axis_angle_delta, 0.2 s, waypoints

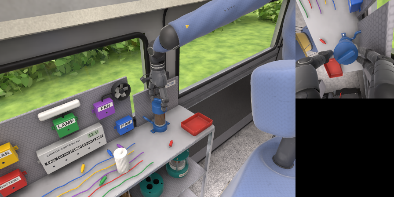R 587 -47 163, -1 0 -100, 96 -28 -1, 73, tips 0 -47 177, 15 48 178, -15 49 178. Camera -15 420 676, 70 -47 -54, -59 -80 -7

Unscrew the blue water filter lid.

position: -0.1 0.1 0.0; rotation: -0.05 -0.04 -1.00 7.5; gripper: 7.4; thumb: 0.0 -0.1 0.0; index: 0.0 0.0 0.0; middle: 0.0 0.0 0.0
